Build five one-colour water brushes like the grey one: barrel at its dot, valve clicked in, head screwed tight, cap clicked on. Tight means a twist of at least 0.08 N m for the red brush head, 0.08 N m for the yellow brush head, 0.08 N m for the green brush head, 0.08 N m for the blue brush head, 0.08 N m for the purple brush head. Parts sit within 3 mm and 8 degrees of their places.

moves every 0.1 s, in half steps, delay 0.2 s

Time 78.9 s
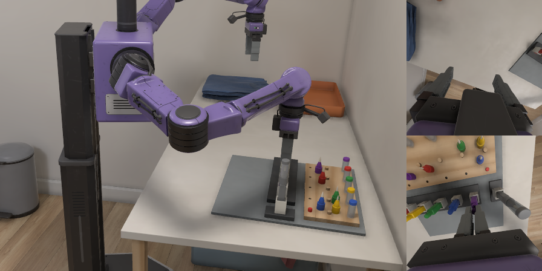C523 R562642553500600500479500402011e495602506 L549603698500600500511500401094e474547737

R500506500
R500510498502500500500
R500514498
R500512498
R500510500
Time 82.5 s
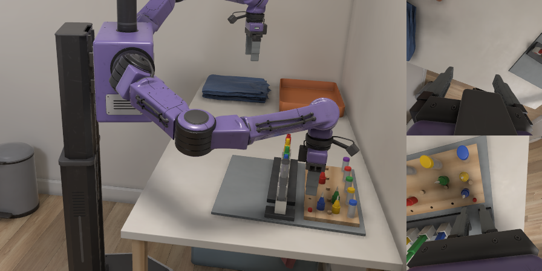C523 R578657535499600501478501402027e498605510 L549604698500600500511500401094e474547737

hold
hold
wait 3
R498520502
R500540504498498498500
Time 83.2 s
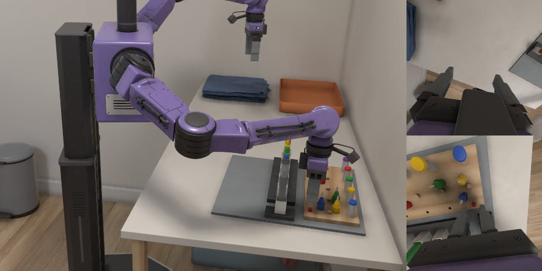C523 R579661535500600501478501402027e499607510 L549603698500600500511500401094e474547737

R500552504
R500546502
R500530500
R500516500500500500474
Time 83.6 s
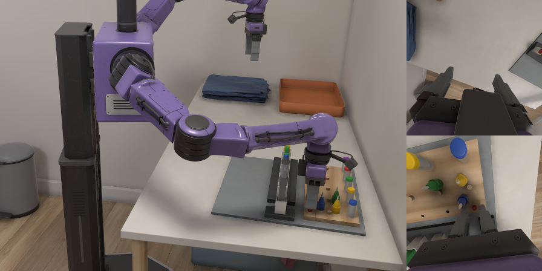C523 R579667535500600500479500402027e498609511 L549603698500600500511500401094e474547737

hold
hold
hold
R500498500
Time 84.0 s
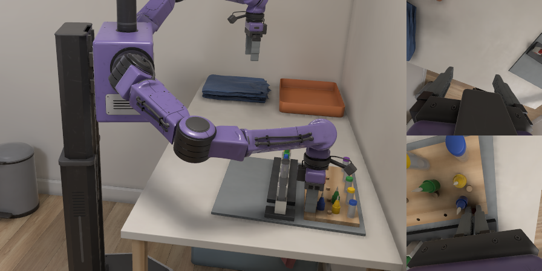C523 R579670535500600500479500402011e498610511 L549603698500600500511500401094e474547737

R500482500
R498466502
R498458516
R497460534
R496456568
R495446596e527496523
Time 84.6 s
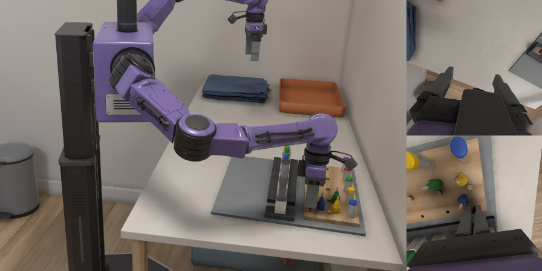C523 R579666536500600500479500402011e498609511 L549603698500600500511500401094e474547737

R494436620e537496533
R492434632e545494543
R492436638e552490550
R492440642e556486560
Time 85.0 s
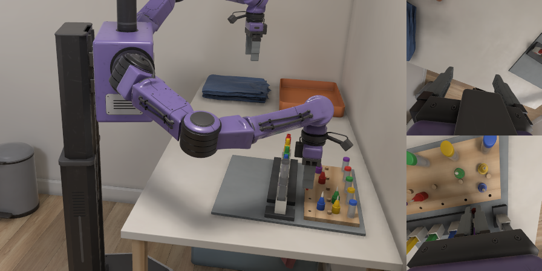C523 R578657550500600500479500402011e502608514 L549603698500600500511500401094e474546737

R492444644e556486568
R492448644e556486578
R492454646
R490462646
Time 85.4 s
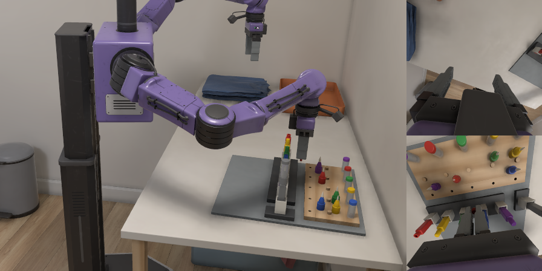C523 R577646575500600500479500402011e512605524 L549603698500600500511500401094e474547737

R492478640
R492496626
R495512596
R496520564
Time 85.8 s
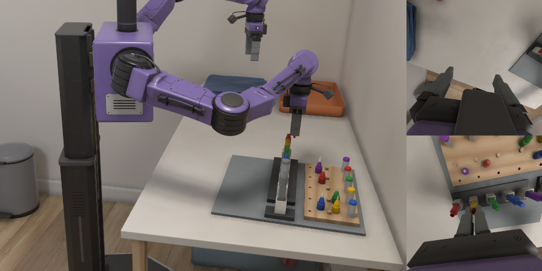C523 R575639603500600499479499402011e522603543 L549603698500600500511500401094e474547737

R499516532
R498510512
hold
hold
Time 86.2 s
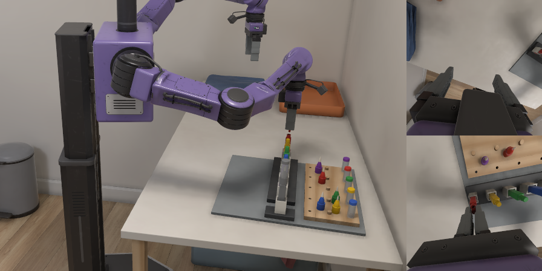C523 R575642614500600500479500402011e524604549 L549604698500600500511500401094e474547737

hold
R500500500
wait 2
R500502500
R500506500
R498510500
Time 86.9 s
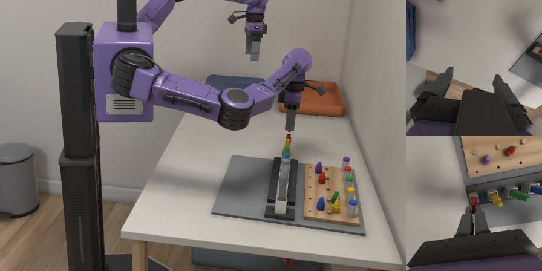C523 R575642614500600500479500402011e524604550 L549603698500600500511500401094e474547737

R498512500500500502500
R498512500
R500510500
hold
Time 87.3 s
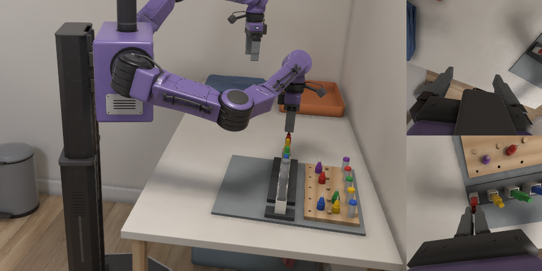C523 R575644614500600500479500402011e524605550 L549603698500600500511500401094e474547737

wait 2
R500502500
R500506500
R500512500
R500516500
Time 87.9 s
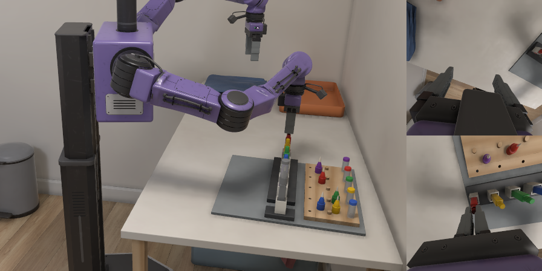C523 R575645614499600500479500402011e523605550 L549603698500600500511500401094e474547737

R500516498
R500518498
R500518498
hold
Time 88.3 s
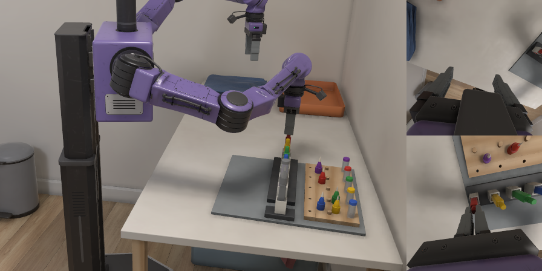C523 R575646614500600500479500402011e523606550 L549603698500600500511500401094e474547737

hold
R500508500500500500500
R500500500500500500516
hold
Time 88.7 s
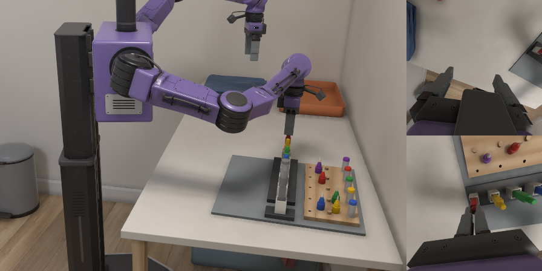C523 R575646614500600500479500402011e523606550 L548603698500600500511500401094e474547737

hold
hold
R500494498500498500511
R506486494500492500500
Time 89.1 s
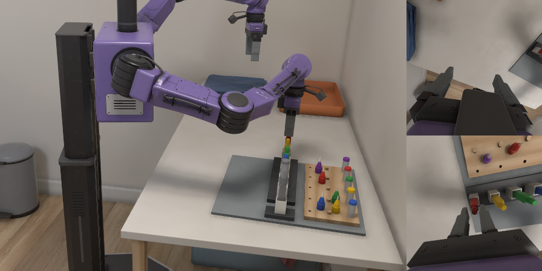C523 R575646614500600500479500402027e523606549 L549604698500600500511500401094e474547737

R518476487500482500500
R537472471500464500500
R557480454500448500500e506472500
R574506438500438500500
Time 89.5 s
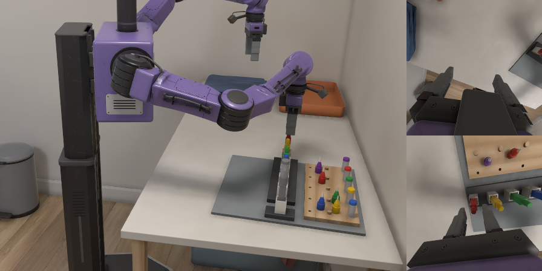C523 R576644613500600500486500401038e523605549 L549603698500600500511500401094e474547737

R584538431500434500500
R582566434500436500500
R572578442500442500500
R551572458500456500500
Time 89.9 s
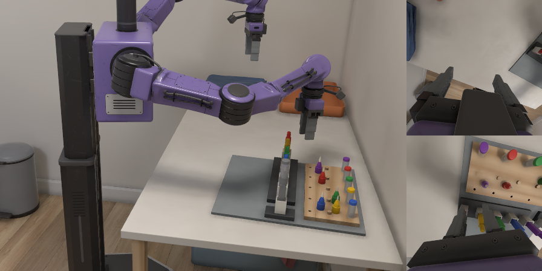C523 R589645602499600500522500402038e524601550 L549603698500600500511500401094e474547737

R531556475500472498500
R514532490500486498500
hold
hold
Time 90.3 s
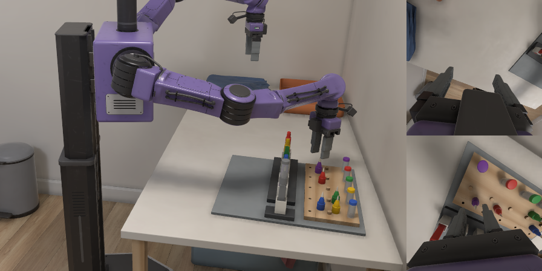C523 R597657595499600500546501411038e525602554 L549604698500600500511500401094e474547737

hold
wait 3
R500524500
R500546502
R500560502
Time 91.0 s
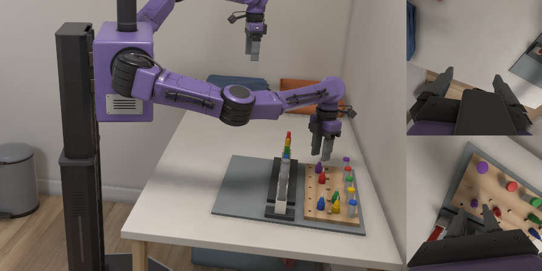C523 R598658595500600500547500412038e525603554 L549603698500600500511500401094e474547737

R500552502
R500534500
R500518498502500498463
hold
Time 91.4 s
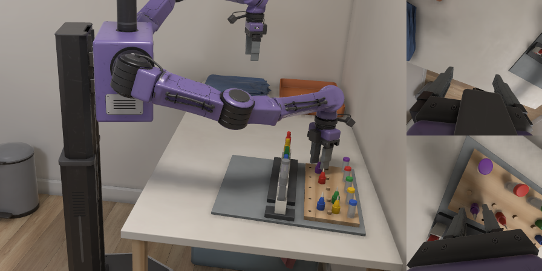C523 R598666595499600500547500412038e524607556 L549604698500600500511500401094e474547737

hold
R500500500
R500498500
R500482500
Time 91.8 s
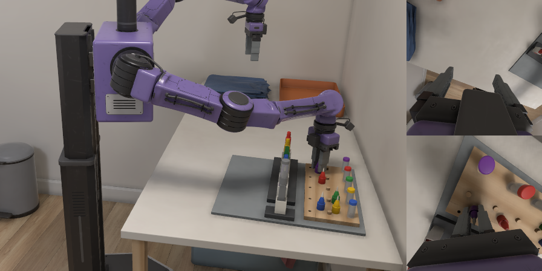C523 R598668595500600501547500412020e524608555 L549603698500600500511500401094e474547737

R498466500500498500500
R496454494500484500500
R488452488500464500500
R475444471498430500500e494480446
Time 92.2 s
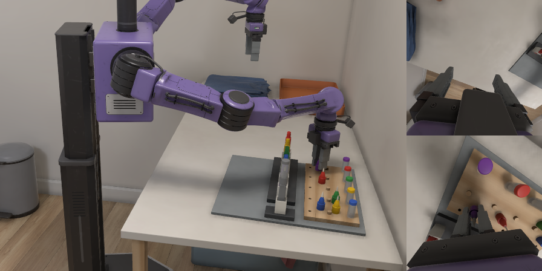C523 R598665595500600501547500412020e524607555 L549604698500600500511500401094e474547737

R461434453498402500500
R446428434500380500500
R434432420500368502500
R423442412500364502500
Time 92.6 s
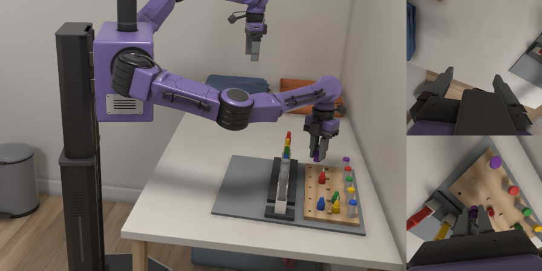C523 R593655590501600500580499440020e523603546 L549604698500600500511500401094e474547737

R419452408498362502500
R417462404498362502500e431466394
R417468402498364502500e425470402
R417474402500374502500
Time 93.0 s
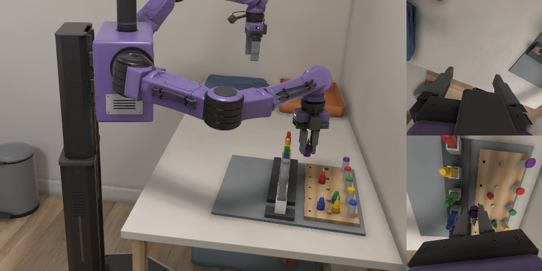C523 R580645575502600500599498516020e515595526 L549603698500600500511500401094e474547737

R421482408500392502500
R436488426500422502500
R452496445498452502500
R475498469498476502500
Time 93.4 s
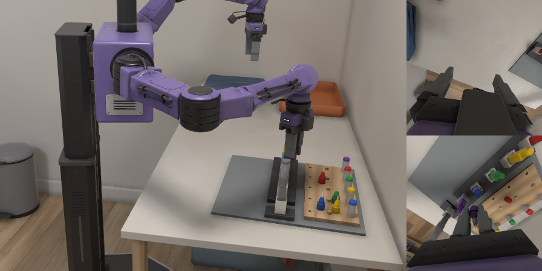C523 R566641559501600501563499578020e501591509 L549603698500600500511500401094e474547737

R490500486
hold
hold
hold
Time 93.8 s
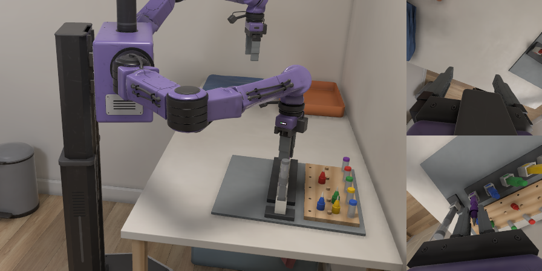C523 R562640554500600500550500587020e494589504 L549604698500600500511500401094e474547737

R500500500
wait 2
R500504500
R500508500
R498516498
R498520498
R500522500
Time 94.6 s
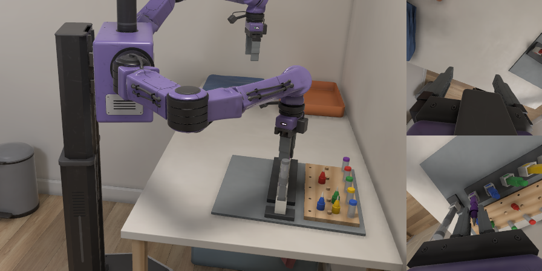C523 R562641554500600500550500587020e494589504 L549603698500600500511500401094e474547737

R500520500500508500500
R500516500500550500500
R500510500500596500500
R500504500500632500500e500516502
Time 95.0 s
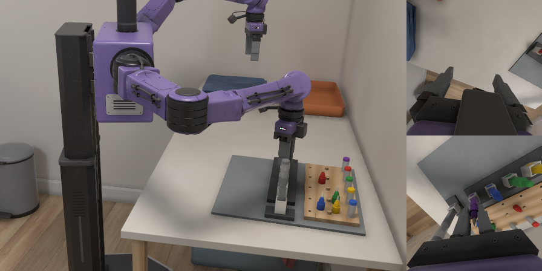C523 R562644553500600500551500586020e494590504 L549603698500600500511500401094e474547737

R500504500500644500500
R500504500500648500500
R500504500500648500500
R500504500500648500500
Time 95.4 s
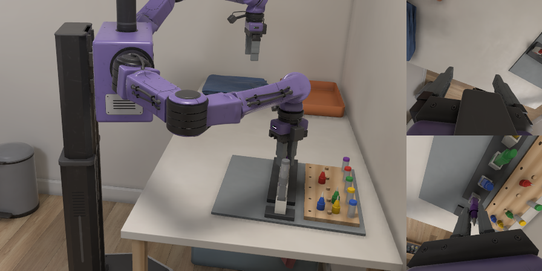C523 R562645553500600500596500527020e494593504 L549603698500600500511500401094e474547737

R500504500500648500500e498516500
R500504500500648500500
R500506500500648500500
R500504500500648500500
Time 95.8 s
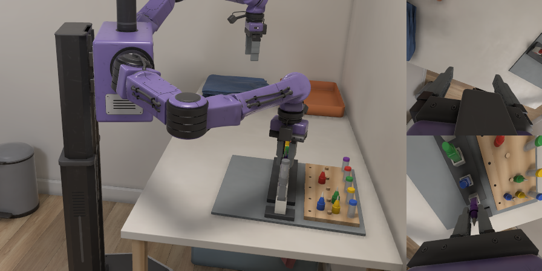C523 R562645553500600500588500452020e494594504 L549603698500600500511500401094e474547737

R500504500500648500500e500516502
R500504500500648500500
R498506500500648500500
R498504500500648500500
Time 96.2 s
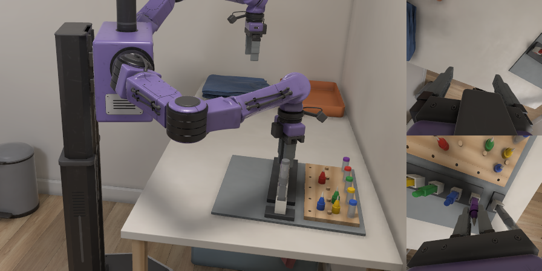C523 R562645553501600500518500402020e494596504 L549603698500600500511500401094e474547737

R498504500500648500500e498520502
R500504500502648500500
R500504500502648500500
R500504500502648500500
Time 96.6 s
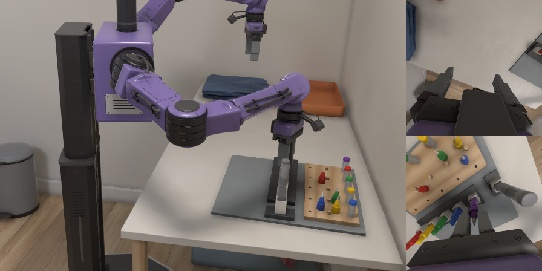C523 R562645553501600500436500424020e494598505 L549603698500600500511500401094e474547737

R500506500500648502500e502522506
R500506502500648502500
R500504502500648502500e502514504
R500504500502648500500
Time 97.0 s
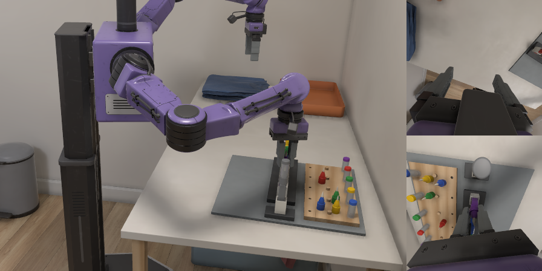C523 R562645553501600500400501501020e494602505 L549603698500600500511500401094e474547737

R498504500502640500500
R498504500502600500500
hold
hold
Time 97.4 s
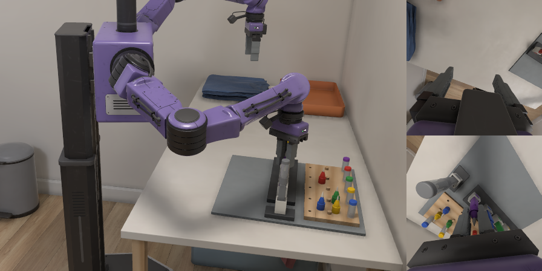C523 R562646553500600500437500578020e494604506 L549603698500600500511500401094e474547737

R500504502
hold
R500504502500492502510
R500502502500454500509
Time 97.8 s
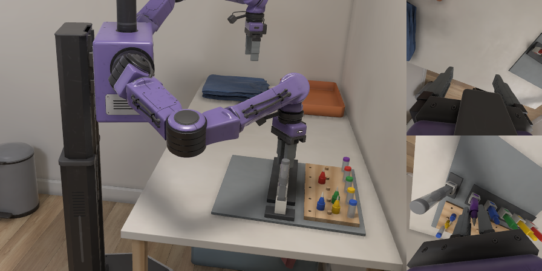C523 R562646553501600500456501590020e494605506 L549603698500600500511500401094e474547737

R500500500500410500500
R500496500500376500500
R498496500500364500500e500482496
R500498500500360500500
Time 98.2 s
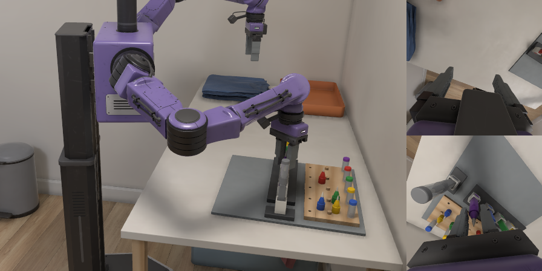C523 R562646553500600500430500571029e494604506 L549604698500600500511500401094e474547737

R500500500500360500500
R500500500500360500500
R500500500500362500500
R500498500500362500500e502490500
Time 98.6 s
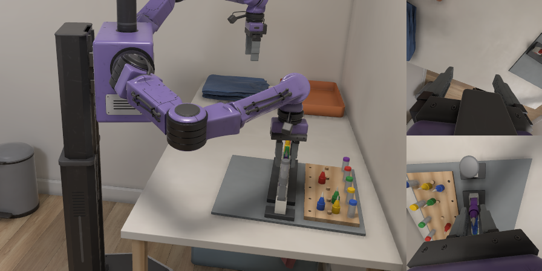C523 R562646553500600500400500496029e494600505 L549603698500600500511500401094e474547737

R500500500500362500500
R500500500500360500500
R500500500500360500500
R500498500500360500500
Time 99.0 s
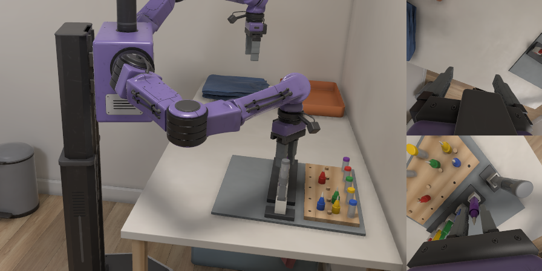C523 R562646553500600500436500423029e494598505 L549603698500600500511500401094e474547737

R500498500500362500500
R500500500500362500500e498494498
R500500500500362500500
R500500500500360500500
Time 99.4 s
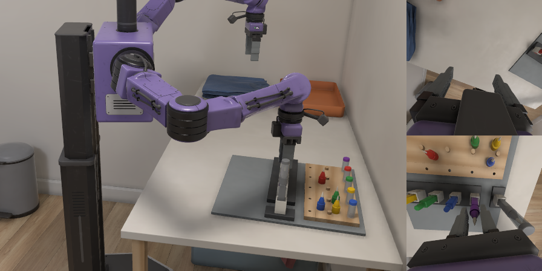C523 R562646553500600500515500401029e494595504 L549603698500600500511500401094e474547737

R500500500500360500500
R498500500500360500500
R500500500500362500500
R500500500500362500500e500494500
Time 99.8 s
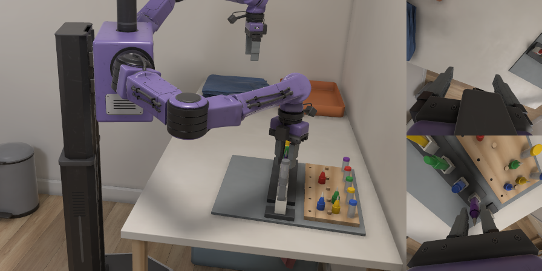C523 R562646553500600500589500454029e494593504 L549604698500600500511500401094e474547737

R500500500500362500500
R500500500500360500500
R500500500500360500500
R500498500500360500500
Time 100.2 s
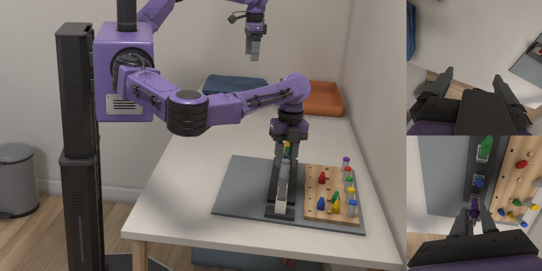C523 R562646553500600500594500535029e494591504 L549603698500600500511500401094e474547737

R500500500500378500471e498496500
R500500500500456500500
R500500500500546500500
R500500500500616500500
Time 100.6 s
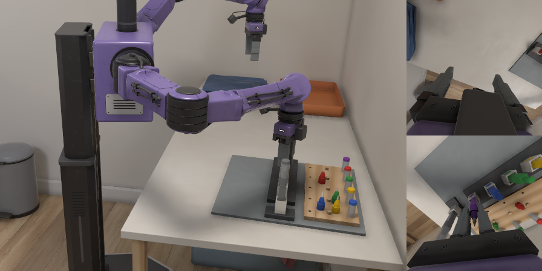C523 R562646553500600500549500587020e494590504 L549604698500600500511500401094e474547737

R500500500500638500500
R500500500500642500500e498512500
R498500500500638500500
R498500500500612500500
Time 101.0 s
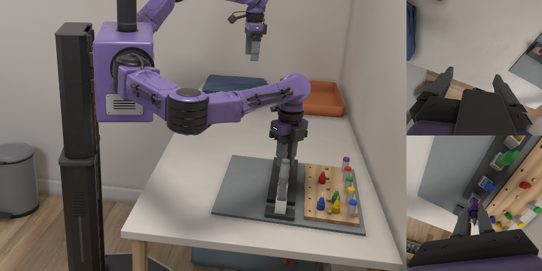C523 R562646553500600500591500541020e494591504 L549603698500600500511500401094e474547737

R498500500500580500500
R498500500500556500500
R498500500500548502500
R498500500500548502500
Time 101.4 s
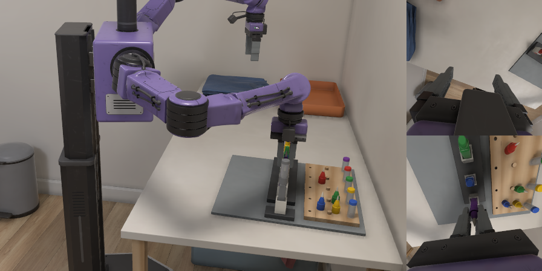C523 R562646553501600500598499479020e494592504 L549604698500600500511500401094e474546737

R498500500500552502500
R498500500500580500500e498514500
R498500500500610500500
R498500500502632500500
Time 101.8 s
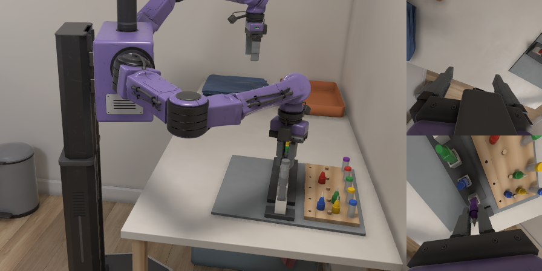C523 R562646553500600500587499451020e494592504 L549604698500600500511500401094e474546737

R500500500502640500500
R500500500502642500500
R500500502500642500500
R498500502500642500500e500518502
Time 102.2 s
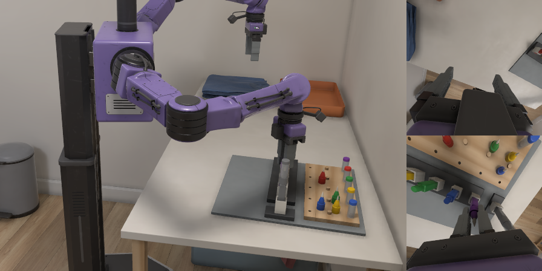C523 R562646553501600500528500404020e494595504 L549603698500600500511500401094e474546737

R500500502500642500500
R500502500502644500500
R500500500502644500500
R500500500502644500500
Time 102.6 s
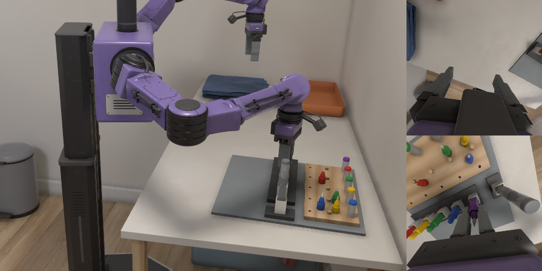C523 R562646553501600499445500416020e494597505 L549604698500600500511500401094e474547737

R500500500500642500500
R500500500500642500500e500520504
R500500500500642500500
R500502500500642500500
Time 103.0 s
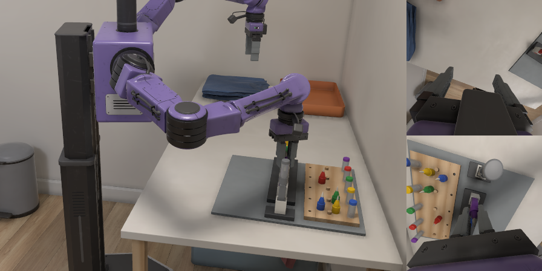C523 R562646553500600500401500487020e494599505 L549603698500600500511500401094e474547737

R500502500500642500500
R500500500500644500500
R500500500500636500500e500524506
R500500500500596500500
